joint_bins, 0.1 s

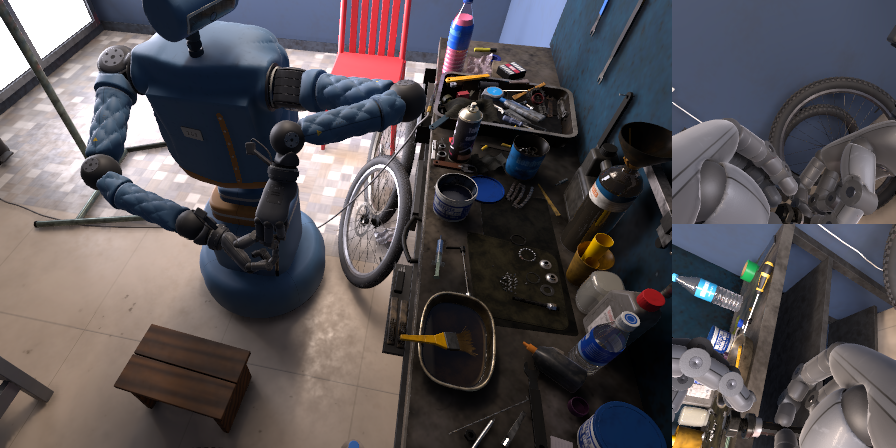R joints 81 -6 -89 71 -87 11 -93, 505 312 87, -42 91 3, 81 39 -44, 0, tips 17 36 108, 24 52 109, 6 45 63, -14 43 56. L joints 144 72 -120 130 75 -68 56, 505 304 142, 0 1 -100, -100 6 1, 24, tips 16 -26 124, 25 -67 124, 6 -67 124, -13 -40 66. Torso joints 216. Camera 1057 563 876, -63 -13 -76, -20 98 0

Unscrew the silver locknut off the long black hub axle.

128 128 128 128 128 128 128 0 128 128 128 128 128 128 128 128 128 128 128 128 124 132 131 120 148 138 84 65 128 128 128 128 128 128 128 128 128 128 128 128 128
